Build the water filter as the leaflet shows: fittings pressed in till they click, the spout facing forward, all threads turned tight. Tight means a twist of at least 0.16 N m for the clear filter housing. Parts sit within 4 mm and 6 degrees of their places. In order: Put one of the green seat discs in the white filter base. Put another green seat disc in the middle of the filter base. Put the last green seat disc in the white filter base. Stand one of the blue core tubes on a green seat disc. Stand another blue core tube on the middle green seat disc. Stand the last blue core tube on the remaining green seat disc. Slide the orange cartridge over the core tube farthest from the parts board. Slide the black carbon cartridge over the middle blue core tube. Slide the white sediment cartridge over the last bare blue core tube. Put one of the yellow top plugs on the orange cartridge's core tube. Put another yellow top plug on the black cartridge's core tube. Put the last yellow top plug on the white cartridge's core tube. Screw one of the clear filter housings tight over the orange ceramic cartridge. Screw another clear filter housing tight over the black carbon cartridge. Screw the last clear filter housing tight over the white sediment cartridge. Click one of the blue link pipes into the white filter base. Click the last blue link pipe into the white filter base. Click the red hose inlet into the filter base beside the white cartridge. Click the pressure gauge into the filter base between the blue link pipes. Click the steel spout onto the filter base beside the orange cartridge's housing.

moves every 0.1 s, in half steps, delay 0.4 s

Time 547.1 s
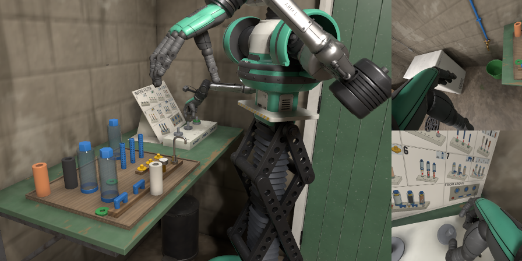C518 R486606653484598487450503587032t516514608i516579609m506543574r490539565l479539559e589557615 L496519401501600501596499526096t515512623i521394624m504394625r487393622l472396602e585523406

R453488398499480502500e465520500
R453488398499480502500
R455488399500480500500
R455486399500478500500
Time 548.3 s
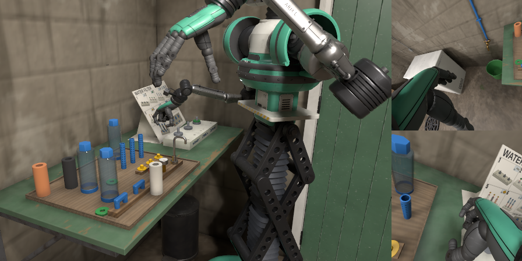C518 R459599590490598484419502558032t516514608i516579609m506543574r490540566l479539559e562571611 L496519401500600501596499526096t515512623i521394624m504394625r487393622l472396602e585523406

R456494398499480502500
R456498398500478500500
R456500398500478500500
R456502398499480502500e436494455
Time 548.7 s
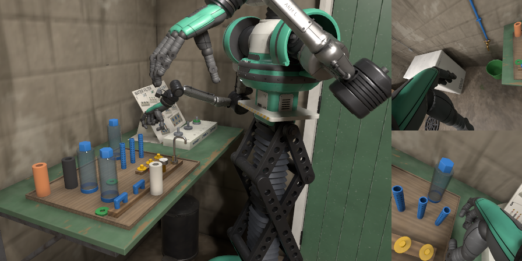C518 R450598570492598483411501546032t516514608i516579609m506543574r490540566l479539559e547574603 L496519401501600501596499526096t515512623i521394624m504394625r487393622l472396602e585523406

R456508398498480503500e429486470
R455514399498480503500e428480472
R455524402499480502500e428476472
R459534404499482502500e431470471
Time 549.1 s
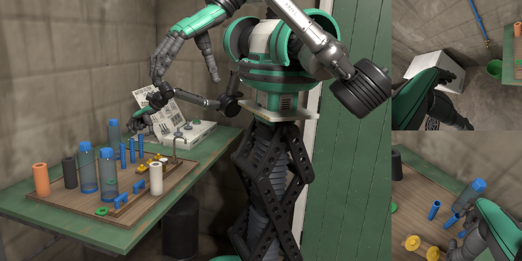C518 R441598549495598483405501533032t516514608i516579609m506543574r490540566l479539559e533574593 L496519401500600501596499526096t515512623i521394624m504394625r487393622l472396602e585523406

R463552413499484502500e440470472
R467564422499484502500e443468471
R472572433497486501500e448466474
R475568448497490501500e462474466
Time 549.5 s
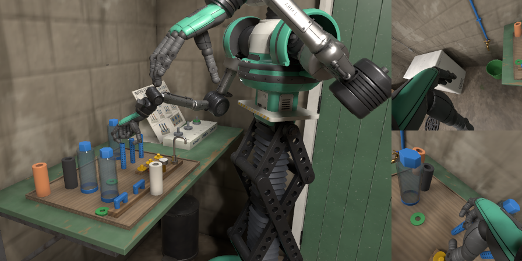C518 R432601530496598482402500521032t516514608i516579609m506543574r490540566l479539559e522571588 L496518401500600501596499526096t515512623i521394624m504394625r487393622l472396602e585523406

R485556470497494501500e485486470
R497544489
R503524499
R503510502
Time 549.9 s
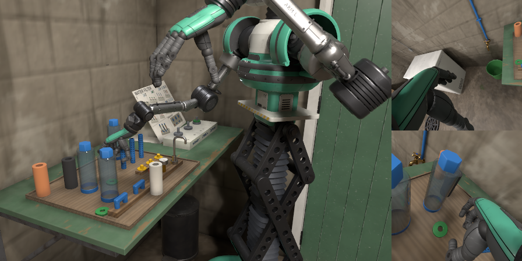C518 R425614514498598483400500510032t516514608i516579609m506543574r490540566l479539559e509564582 L496519401500600501596499526096t515512623i521394624m504394625r487393622l472396602e585523406

hold
hold
R499512502
R500524504
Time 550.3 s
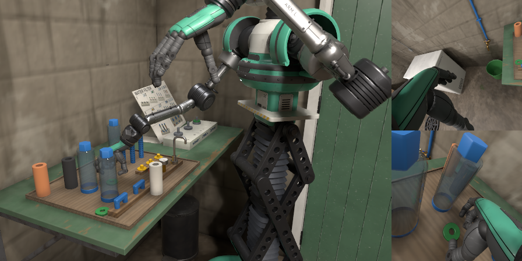C518 R423623510499598482400500507032t516514608i516579609m506543574r490540566l479539559e507562577 L496519401500600501596499526096t515512623i521394624m504394625r487393622l472396602e585523406

R502532504
R502532501
R502526501
R500518500t500503499i500497499
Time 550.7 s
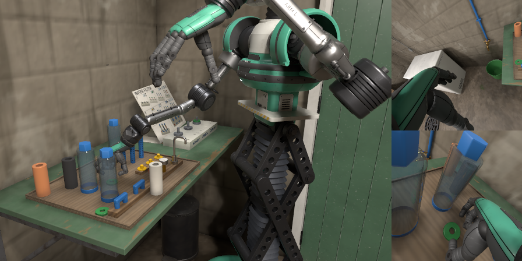C518 R422624511498598481400500507032t516514608i516579609m506543574r490540566l479539559e507562577 L496519401501600501596499526096t515512623i521394624m504394625r487393622l472396602e585523406

R500510500t501505498i501495499
R500504500
Rt501505499i501496499
Rt500504500i500495500
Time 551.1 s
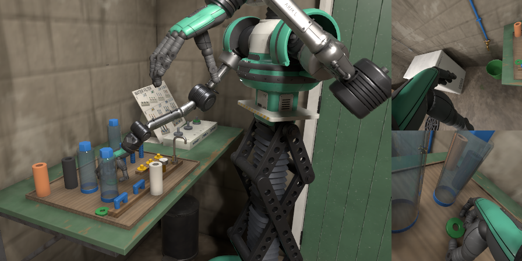C518 R423630511498598481400500507032t516514608i516579609m506543574r490540566l479539559e508562575 L496519401500600501596499526096t515512623i521394624m504394625r487393622l472396602e585523406

Rt499500500i500499500
Rt499501500i500498499m500500499
Rt500504499i501496498m500500497r500500497l500500497
Rt501506499i501494498l501500497
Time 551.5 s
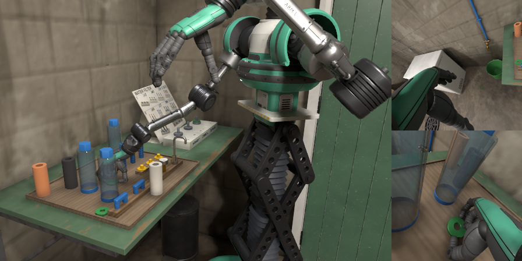C518 R423631511498598481400500508025t517519606i517574608m506543574r490540566l479539559e508562575 L496519401500600501596499526096t515512623i521394624m504394625r487393622l472396602e585523406

Rm500500497r500500497
Rt501506499i501494499m500500497r500500497l501501498
R500498500m500500497l500500498
R500486500m500500497r500500497l500500498
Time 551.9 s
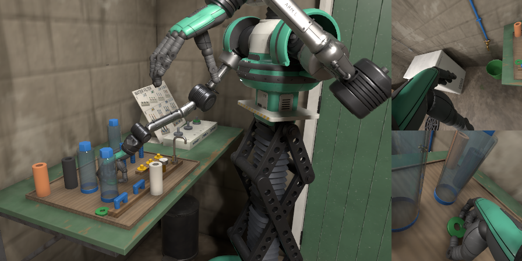C518 R423631511498598481400500508023t516520606i517573607m506543572r490540564l479539557e508562575 L496519401500600501596499526096t515512623i521394624m504394625r487393622l472396602e585523406

R501468503m500500497r500500497l500500498
R505444515500504500500
R512426528500506500500m500500497r500501497l500501498
R517412542500510500500e508508561
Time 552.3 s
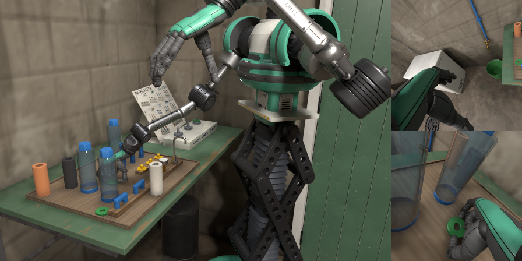C518 R423631511498598481400500508023t517520606i517573607m506543569r490540561l479540555e508562575 L496519401500600501596499526096t515512623i521394624m504394625r487393622l472396602e585523406

R523408555500512500500e508506565
R529416568500516500500t501507498i501493498m500501498r499501499l500501499e516506567
R535428579501518498500
R541448589501522498500
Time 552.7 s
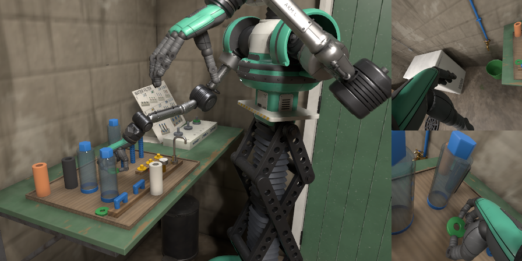C518 R425616516497598481401499512023t517520607i517573607m506543565r491541557l479541552e509564584 L496519401501600501596499526096t515512623i521394624m504394625r487393622l472396602e585523406

R543466597501524498500t500507498m500501499r500502499
R546480603501524498500
R547488606501524498500
R548496604501524498500e550490576
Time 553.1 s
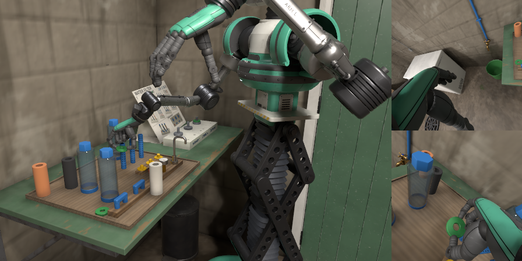C518 R431602529495598482402499522023t517520607i517572607m506544563r490542557l478542552e513565595 L496519401501600501596499526096t515512623i521394624m504394625r487393622l472396602e585523406

R548500604501524498500e552484574
R547502606501526498500e555478572
R547504606501526498500e559474569
R547508606500526500500
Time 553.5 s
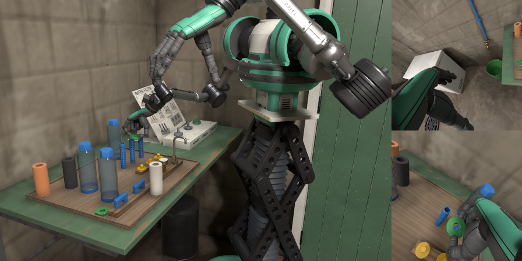C518 R442598552492598483408499540024t517520607i517572607m506545562r490543556l478542551e525565614 L496519401500600501596499526096t515512623i521394624m504394625r487393622l472396602e585523406

R547510606502526501500
R547510606503524499500
R547510606501524498500
R547512606501526498500e568454547
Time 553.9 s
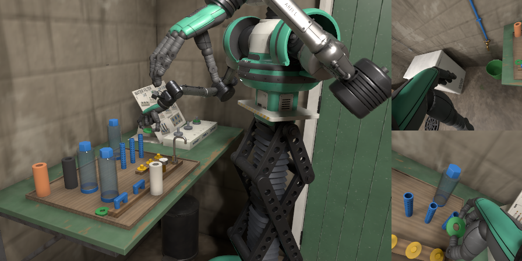C518 R452599573489598484417500555024t517520607i517572607m506545562r490543556l478542551e538560629 L496519401500600501596499526096t515512623i521394624m504394625r487393622l472396602e585523406

R547512606501526498500
R547512606502526501500
R547510606502526501500
R548510607501526498500
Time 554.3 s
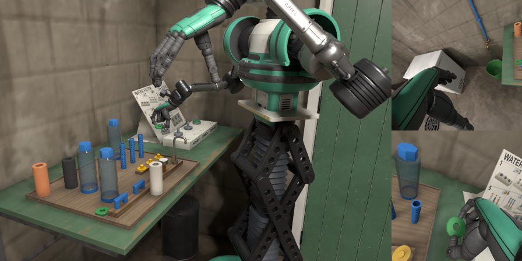C518 R462600594487598486427500569024t517520607i517572607m506545562r490543556l478542551e552551639 L496519401500600501596499526096t515512623i521394624m504394625r487393622l472396602e585523406

R547510606501526498500e570472499
R547510606503526499500e573486482
R548510604503524499500e577514455
R549508603500524500500e577536432
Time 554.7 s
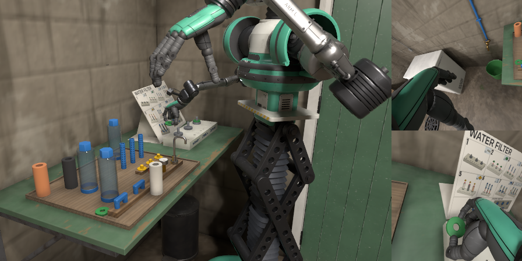C518 R471603615485598488441500580024t517520607i517572607m506545562r490543556l478542551e568544642 L496519401500600501596499526096t515512623i521394624m504394625r487393622l472396602e585523406

R549506603500526500500e562544423
R544510595503524499500e539536437
R538518582503520499500
R526524559500514500500i500494499
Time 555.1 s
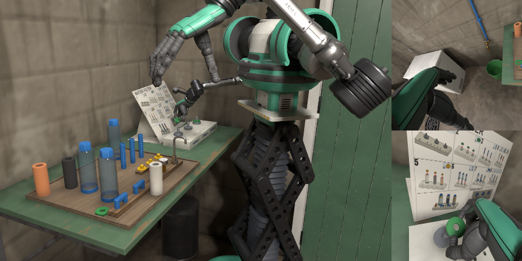C518 R480605637483598491455501590024t517520607i517572607m506545562r490543556l478542551e584545634 L496519401501600501596499526096t515512623i521394624m504394625r487393622l472396602e585523406

R514522536500510500500
R507514516
hold
hold
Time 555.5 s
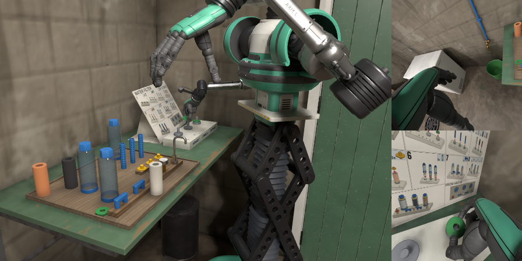C518 R487607655482598494469500595024t517520607i517572607m506545562r490543556l478542551e590549626 L496519401500600501596499526096t515512623i521394624m504394625r487393622l472396602e585523406

hold
R498500499
hold
hold
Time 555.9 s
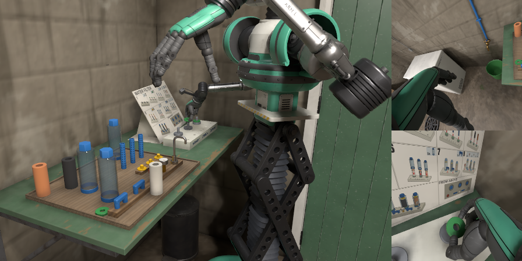C518 R488609657482598494471500596024t517520607i517573608m506545562r490543556l478542551e590550625 L496519401500600501596499526096t515512623i521394624m504394625r487393622l472396602e585523406

R498500499
hold
hold
hold
R499500502497500501500
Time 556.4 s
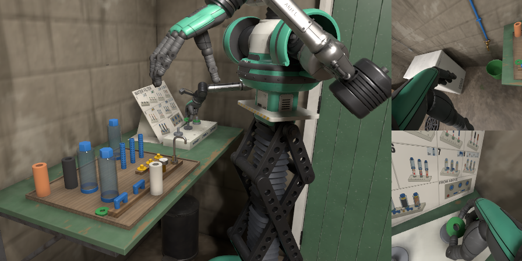C518 R488609657482598494471500596024t517520607i517573608m506545562r490543556l478542551e589550625 L496519401500600501596499526096t515512623i521394624m504394625r487393622l472396602e585523406

R500502504496500500500
R501502505493500500500
R502502504493498500500
R502506504493498500500
R502510501494500499500
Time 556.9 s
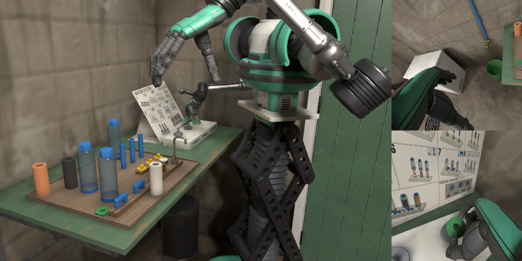C518 R488610657482598493471502596024t517520607i517573608m506545562r490543556l478542551e589550626 L496519401500600501596499526096t515512623i521394624m504394625r487393622l472396602e585523406

R500514500
R500520500
R500528500
R502534501500500500500
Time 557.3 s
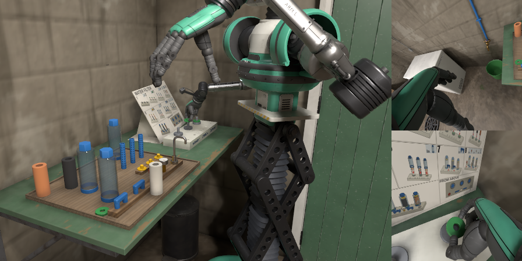C518 R488611657482598488470507595024t517520607i517573608m506545562r490543556l478542551e589549626 L496519401500600501596499526096t515512623i521394624m504394625r487393622l472396602e585523406

R499532502
R500524500
R500512500
hold
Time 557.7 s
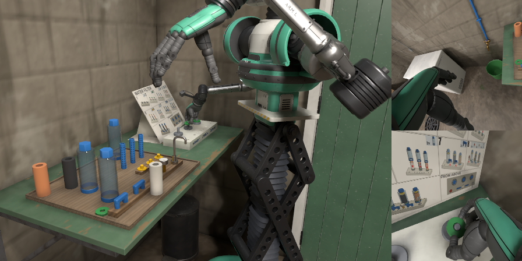C518 R488616657482598487470507595023t517520607i517572608m506545562r490543556l478542551e588551625 L496519401500600501596499526096t515512623i521394624m504394625r487393622l472396602e585523406

hold
hold
R499502502t500505498i500495499
Rt500502500i500498500
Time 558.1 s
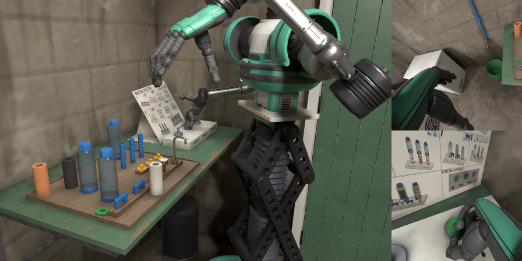C518 R488619657482598487470507595024t517520606i516573608m506545562r490543556l478542551e588552624 L496519401500600501596499526096t515512623i521394624m504394625r487393622l472396602e585523406

R499500502t500499500i500501500
Rt500498500i500501500
R499494502t500498500i500502500e500492507
R500486500t498497500i499503499
R500480500t499494503i499506502m500499502r500499501l500499501
R500484500t499496502m500499506r500499502l500498504
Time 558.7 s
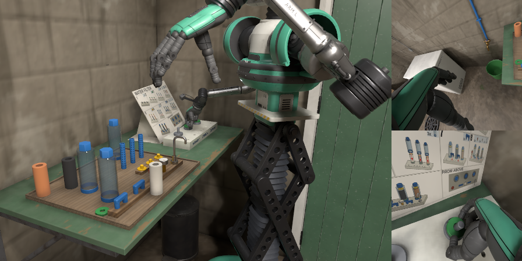C518 R488619658482598487470507595025t517519606i516574608m506545562r490543556l478542551e588552625 L496519401500600501596499526096t515512623i521394624m504394625r487393622l472396602e585523406

R500490500t500497502r500498506l500499503
Rm500500506r500499504l501498503
Rm500500506r500497504l501499504
R500500500r500498504l501499504
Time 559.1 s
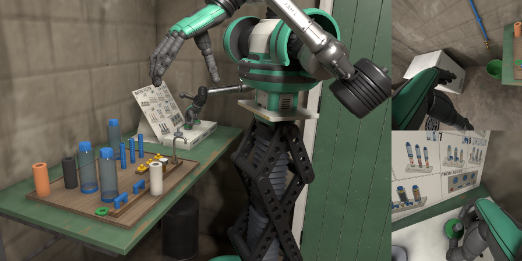C518 R488616657482598487470507595032t515514608i515579610m506544565r490542557l478541553e588551626 L496519401500600501596499526096t515512623i521394624m504394625r487393622l472396602e585523407

Rm500499504l500501503
Rl500500502
Rm500500501r500501501
R503498499r500501501
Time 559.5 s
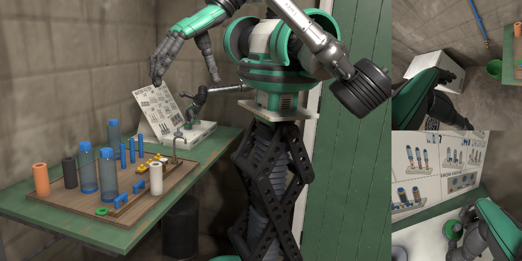C518 R488616657482598487470507595033t516514609i515580610m506544572r490539563l479539557e588550626 L496519401501600501596499526096t515512623i521394624m504394625r487393622l472396602e585523406

Rr500501501
hold
Rr500500501
hold
Re500514484
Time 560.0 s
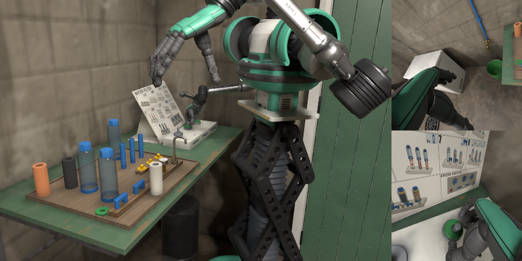C518 R488615657482598487470507595033t516514609i515580610m506544574r490540566l478539559e589550626 L496519401500600501596499526096t515512623i521394624m504394625r487393622l472396602e585523406

Re498540452
R499502497e491560428
R500502496e482562415
R501504494498500499500e474558413
R499502495e467552414
R499504495e459548416
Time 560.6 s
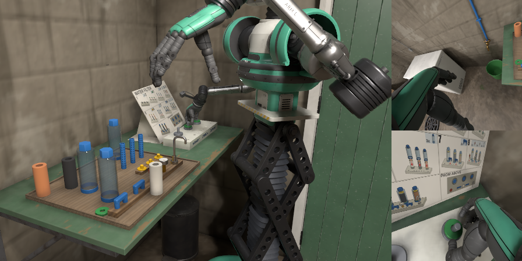C518 R488615658482598487470507595033t516514609i515580610m506544574r490540566l478539559e588557617 L496518401500600501596499526096t515512623i521394624m504394625r487393622l472396602e585523406

Re454540420
R499502497e467524446
Re485510478
hold
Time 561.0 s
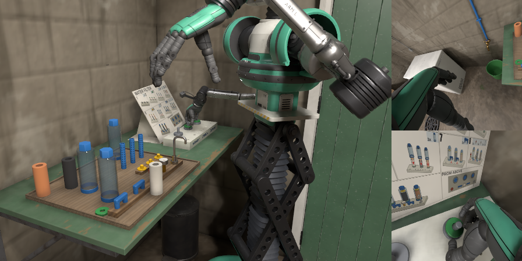C518 R488615657482597487470507595033t515514609i515580610m506544574r490540566l478539559e581568600 L496519401500600501596499526096t515512623i521394624m504394625r487393622l472396602e585523406

hold
hold
R500480500e510492518
R500460500e519486534
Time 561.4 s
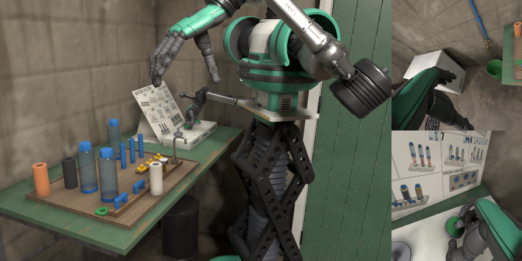C518 R488615657482597487470507595033t515514609i515580610m506544574r490540566l478539559e577571593 L496519401501600501596499526096t515512623i521394624m504394625r487393622l472396602e585523406

R499454502e523480544
R499462502e520480542
R501478503e513486529
R502492501e505496512
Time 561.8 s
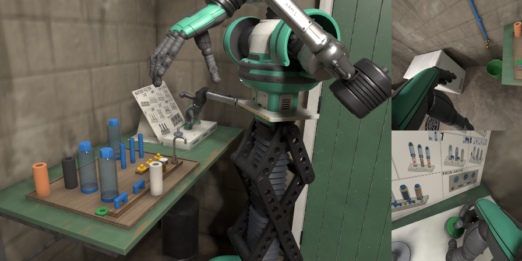C518 R488613657482597488470507595033t515514609i515580610m506544574r490540566l478539559e579570596 L496519401501600501596499526096t515512623i521394624m504394625r487393622l472396602e585523406

hold
hold
B500501500
B504506503
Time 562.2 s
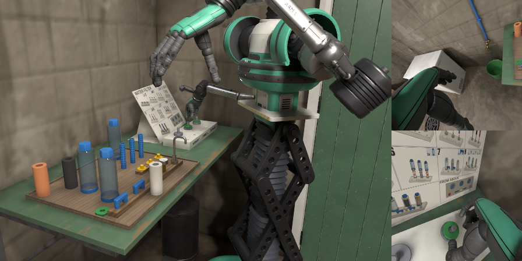C518 R488607657482598487470507595033t515514609i515580610m506544574r490540566l478539559e582567602 L496519401500600501596499526096t515512623i521394624m504394625r487393622l472396602e585523406

R500500500 B510516509
B518529515
B524539520
B529547525
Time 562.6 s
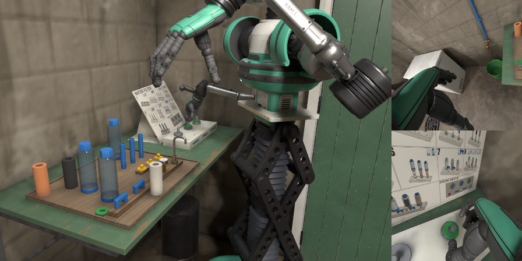C518 R488607657482597487470507595033t515514609i515580610m506544574r490540566l478539559e582567601 L496518401501600501596499526096t515512623i521394624m504394625r487393622l472396602e585523405

B532553528
B533556528
B532554528
B530550526
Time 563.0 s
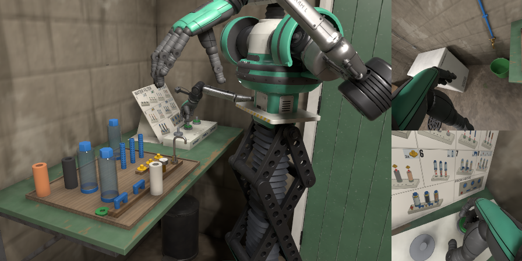C518 R478607639482597486466507594033t515514609i515580610m506544574r490540566l478539559e573567585 L498518384500600500595500531096t515512623i521394624m504394625r487393622l472396602e587523390

B526544523
B521535518
B514523512
B507511506
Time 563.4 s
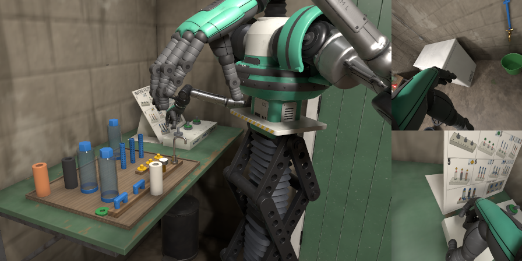C518 R463606605484598485458507591033t515514609i515580610m506544574r490540566l478539559e562568560 L504519352500600501592499539096t515512623i521394624m504394625r487393622l472396602e592523367

hold
hold
hold
hold
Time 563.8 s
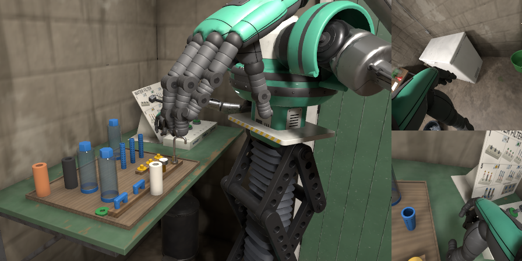C518 R456606585484598485454506589033t515514609i515580610m506544574r490540566l478539559e558568547 L508520333500600502590499543096t515512623i521394624m504394625r487393622l472396602e595523356

hold
hold
hold
hold
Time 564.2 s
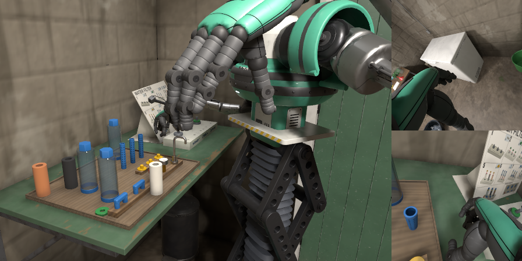C518 R456607586484597484454507588033t515514609i515580610m506544574r490540566l478539559e558568548 L509518336500600500590500543096t515512623i521394624m504394625r487393622l472396602e595523356

hold
hold
R495482485501498498500t500496507i500505507e502492517
R489464468503496499500t500494509i500506509e504484537
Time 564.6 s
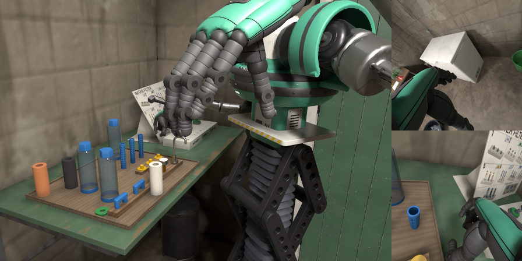C518 R456607585484598484454507589033t515514609i515580610m506544574r490540566l478539559e558568547 L509519335500600501590499543096t515512623i521394624m504394625r487393622l472396602e595523356

R482454448504490498500e498482543
R477454429505488496500e483494529
R472450414506486494500
R470454406507484492500
